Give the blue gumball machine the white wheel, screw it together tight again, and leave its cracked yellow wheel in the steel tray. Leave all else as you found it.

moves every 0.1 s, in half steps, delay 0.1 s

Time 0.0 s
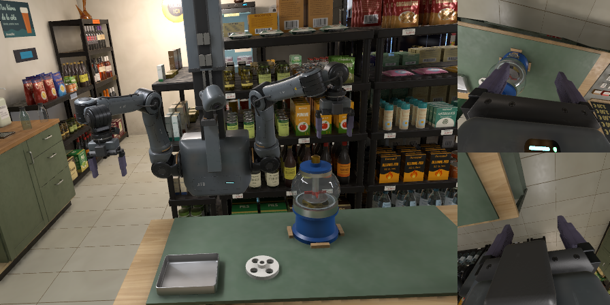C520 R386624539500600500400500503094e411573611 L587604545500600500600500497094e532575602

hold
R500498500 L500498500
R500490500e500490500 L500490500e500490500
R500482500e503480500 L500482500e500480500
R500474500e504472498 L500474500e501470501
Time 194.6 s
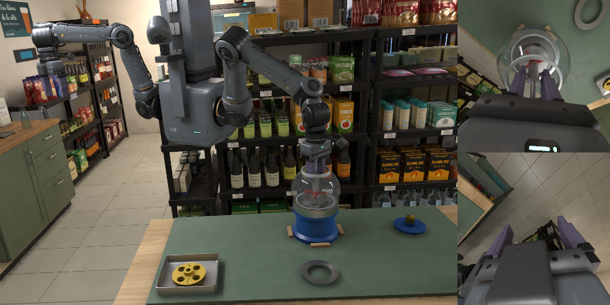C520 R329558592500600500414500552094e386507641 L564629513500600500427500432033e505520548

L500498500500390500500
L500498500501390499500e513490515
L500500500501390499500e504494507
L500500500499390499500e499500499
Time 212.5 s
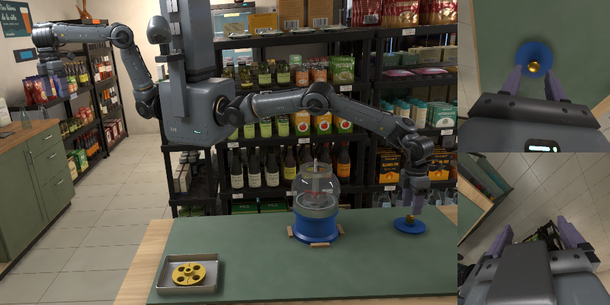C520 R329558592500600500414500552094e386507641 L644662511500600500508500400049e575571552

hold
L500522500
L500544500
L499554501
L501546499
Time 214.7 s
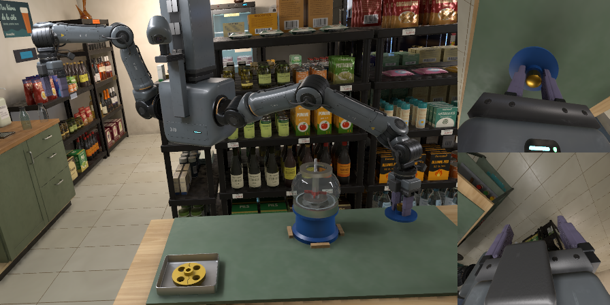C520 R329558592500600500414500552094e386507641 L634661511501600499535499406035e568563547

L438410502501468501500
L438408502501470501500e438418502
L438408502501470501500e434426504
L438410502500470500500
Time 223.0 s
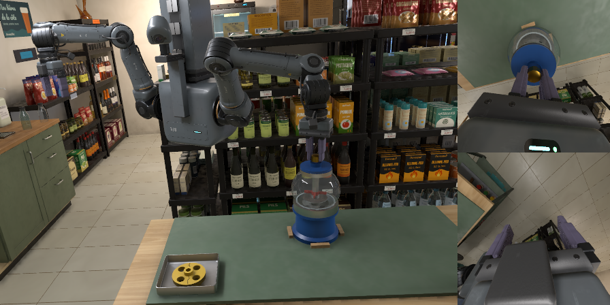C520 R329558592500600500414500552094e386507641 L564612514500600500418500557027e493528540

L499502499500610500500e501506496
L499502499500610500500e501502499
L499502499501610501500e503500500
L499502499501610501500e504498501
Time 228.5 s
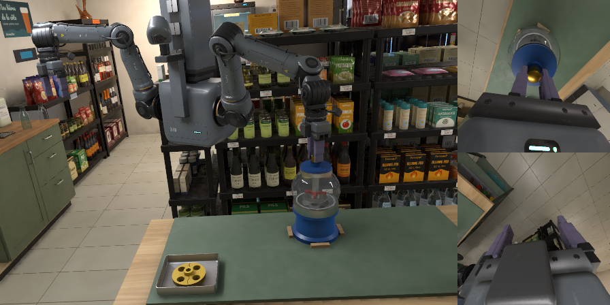C520 R329558592500600500414500552094e386507641 L564612513500600500510500400027e498518551

L501500499500610500500
L501500499500610500500
L501500499501610499500e491518478
L501500499500610500500
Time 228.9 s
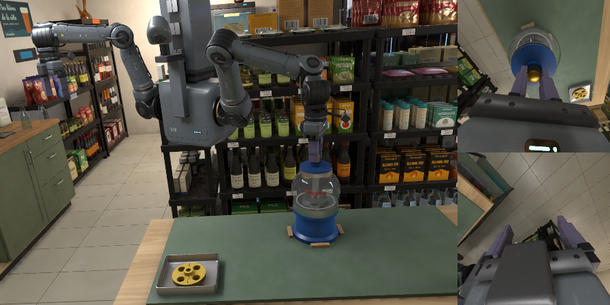C520 R329558592500600500414500552094e386507641 L564612514500600500432500426027e496523545

L501500499500608500500
L501500499500608500500
L500500497500610500500
L500500497500610500500e495516485
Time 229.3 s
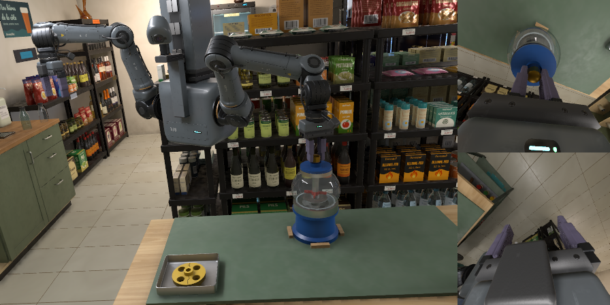C520 R329558592500600500414500552094e386507641 L564612514500600500401500490027e494526541

L500500497500610500500e500500500
L500500497500610500500
L500500497500608500500e501498501
L500500497500608500500
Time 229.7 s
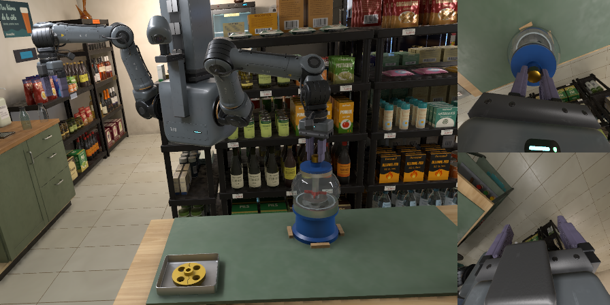C520 R329558592500600500414500552094e386507641 L564612514500600500426500567027e493529539

L499500499500610500500e503494506
L499500499500610500500
L499500499501610501500e503498503
L499500499501610501500e504496504
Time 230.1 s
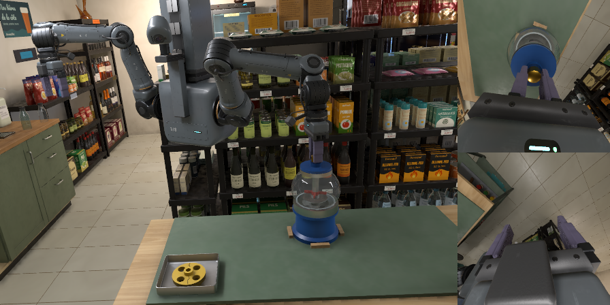C520 R329558592500600500414500552094e386507641 L564612513501600500500500600027e493529539

L499500499501608501500e504494504
L499500499501602501510e503496503
L499500499501564501500
hold
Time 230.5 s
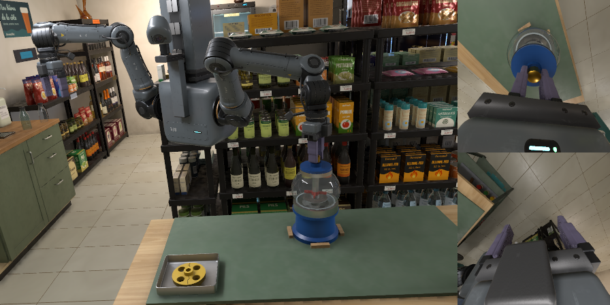C520 R329558592500600500414500552094e386507641 L564612513500600500569500572027e494528540

L500500500500502500500
hold
hold
hold
L500500500500454500500
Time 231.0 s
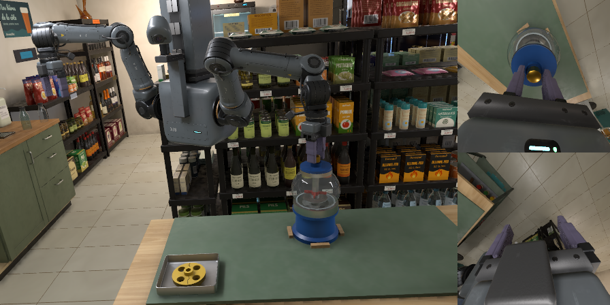C520 R329558592500600500414500552094e386507641 L564612513500600500572500570037e494528539

L500500500500408500500e506480520
L500500500500390500500
L500500500500390500500
L500500500500390500500e509478525
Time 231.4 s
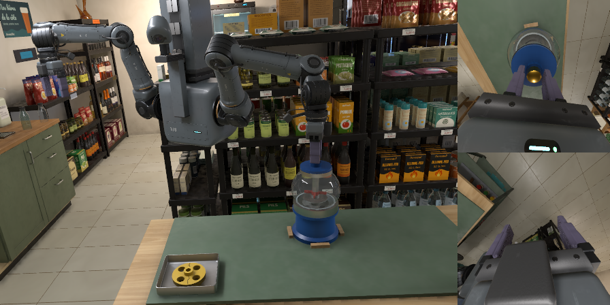C520 R329558592500600500414500552094e386507641 L564612513500600500524500597037e495525543

L500500500500390500500
L500498500499390499500
L500498500499392499500e509478528
L500500500500392500500
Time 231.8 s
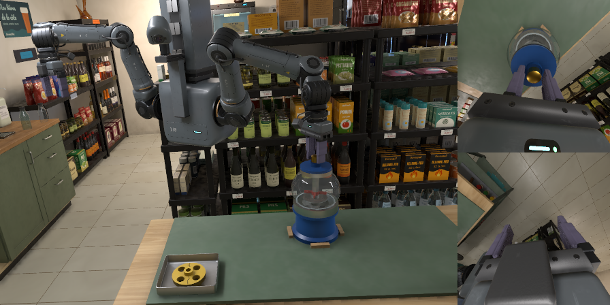C520 R329558592500600500414500552094e386507641 L564612513500600500444500583037e497521548

L500500500500390500500
L500500500500390500500e515480528
L500500500500390500500
L500500500500390500500
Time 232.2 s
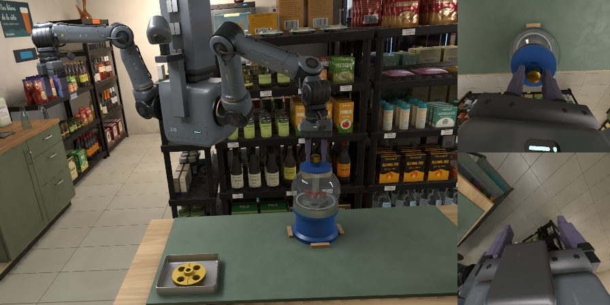C520 R329558592500600500414500552094e386507641 L564612513500600500401500514037e500516554

L500500500501392499500
L500500500501392499500e506492514
L499500499499390499500e502498504
L500500500499390499500e502498504
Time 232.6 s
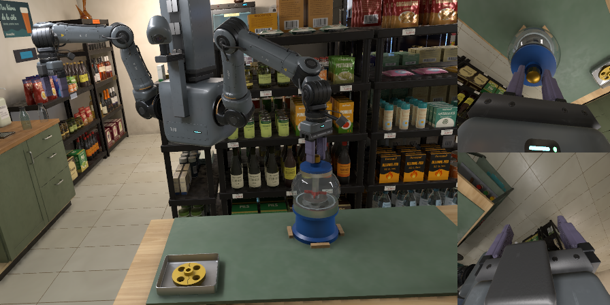C520 R329558592500600500414500552094e386507641 L564612513500600500423500436037e503513558

L500500500500390500500e500500500
L500500500500390500500e501500501
L500500500500390500500e500500500
L500500500500390500500e497502494
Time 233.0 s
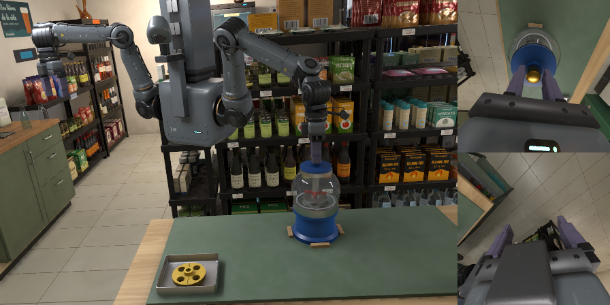C520 R329558592500600500414500552094e386507641 L564612513500600500496500400037e503513559

L500500500500390500500e499500499
L500500500500390500500e501500501
L500500500500392500500e500500500
L500500500500392500500e502498504
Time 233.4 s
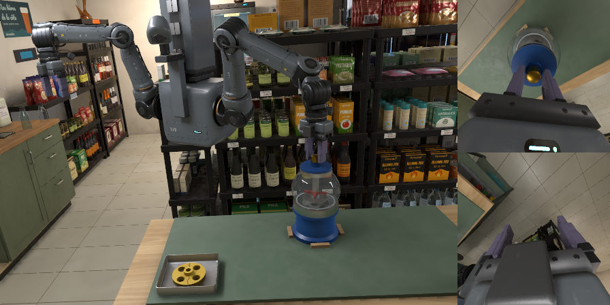C520 R329558592500600500414500552094e386507641 L564612513500600500572500430037e503513559

L500500500500398500480
L500500500500440500500
L500498500500484500500
L500500500500502500500
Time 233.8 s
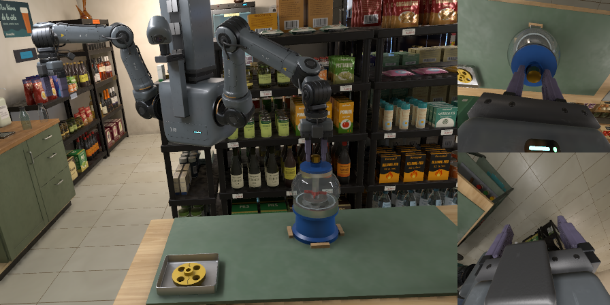C520 R329558592500600500414500552094e386507641 L564612513500600500599500490037e505512560

hold
hold
hold
hold
L500500500500546500500
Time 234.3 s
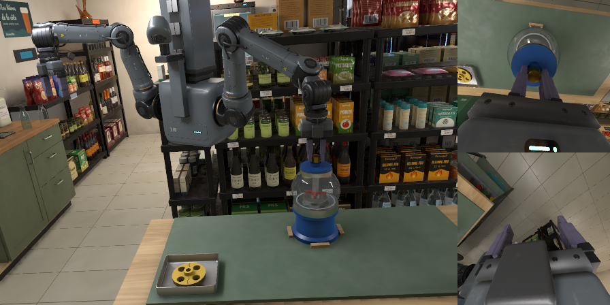C520 R329558592500600500414500552094e386507641 L564612513500600500599500489027e505512560

L500500500500592500500
L500500500500608500500
L500500500500610500500
L500500500500610500500
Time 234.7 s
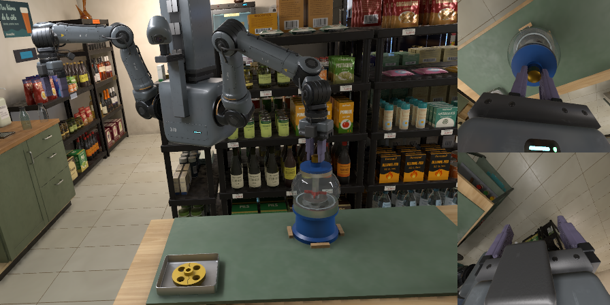C520 R329558592500600500414500552094e386507641 L564612513500600500572500431027e502515556

L501500499500608500500
L501500499500608500500
L501500499500610500500
L501500499500610500500e489518476
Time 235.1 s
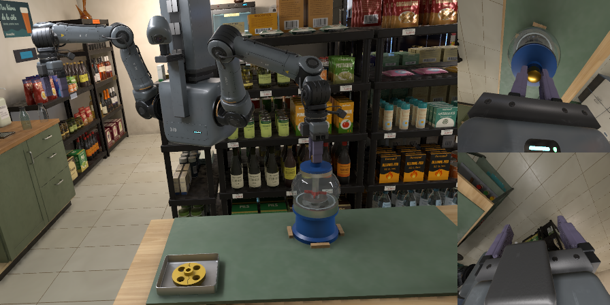C520 R329558592500600500414500552094e386507641 L564612513500600500487500401027e497520548

L501500499500610500500
L501500499500610500500
L501500499500608500500
L501500499500608500500
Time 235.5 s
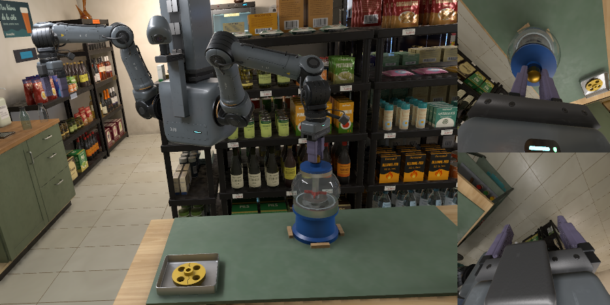C520 R329558592500600500414500552094e386507641 L564612514500600500424500435027e495524544

L501500499500610500500e494520480
L501500499500610500500
L500500497500610500500e498510490
L500500497500610500500e500502497
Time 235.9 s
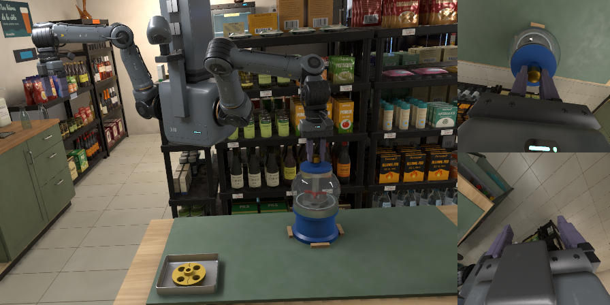C520 R329558592500600500414500552094e386507641 L564612514500600500401500513027e494528539

L500500497500610500500e502496504
L500500497500610500500e500498503
L500500497500608500500e500502497
L499500499500608500500e500498500
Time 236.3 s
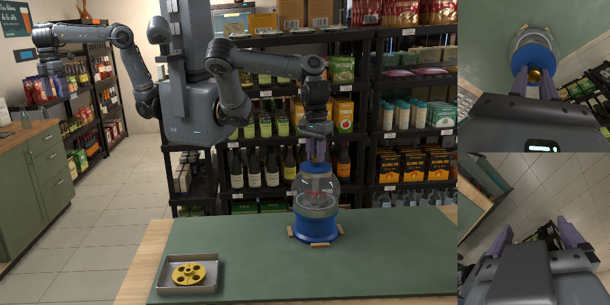C520 R329558592500600500414500552094e386507641 L564612513500600500443500582027e494529539

L499500499500610500500e500498500
L499500499500610500500e502496504
L499500499500610500500
L499500499501610501500e501500501
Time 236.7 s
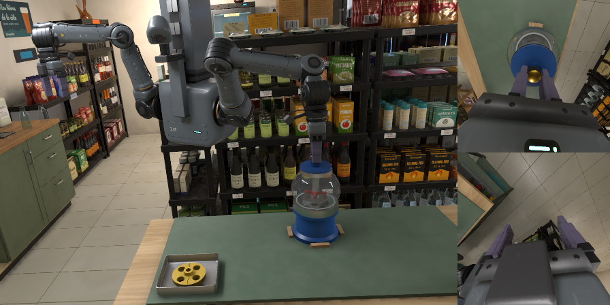C520 R329559592500600500414500552094e386507641 L564612513500600499522500597027e494528539

L499500499501602501510e502496504
L499500499500562500500
L500500500500522500500
hold
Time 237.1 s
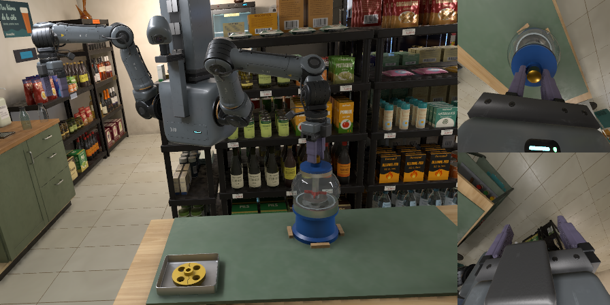C520 R329558592500600500414500552094e386507641 L564612513500600499573500568037e493529539

hold
hold
L500500500500452500500
L500500500500406500500e506480520
L500500500500392500500
